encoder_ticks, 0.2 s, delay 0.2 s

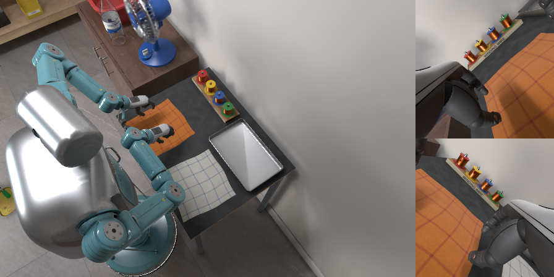R joints 51 -12 -93 91 -4 -98 87, 365 161 64, 20 2 -98, 97 12 20, 25, tips 15 19 124, 15 75 125, 6 43 74. L joints -14 83 -32 138 -14 -57 98, 343 342 56, 20 3 -98, -97 -12 -21, 25, tips 15 -19 125, 15 -74 126, 6 -43 75. Torso joints 325. Base. Camera 260 -483 1250, 20 41 -89, 89 -46 -2
2624,1907,994,3082,2002,927,3038,25,15,19,124,15,75,125,6,43,74,1893,2997,1680,3617,1890,1405,3160,25,15,-19,125,15,-74,126,6,-43,75,325,0,0,2048

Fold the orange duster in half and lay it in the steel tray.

2579,1900,1001,3043,1952,960,3026,25,15,19,124,15,75,125,6,44,75,1888,2978,1672,3602,1869,1412,3158,25,16,-19,125,15,-75,126,6,-43,75,325,0,0,2048
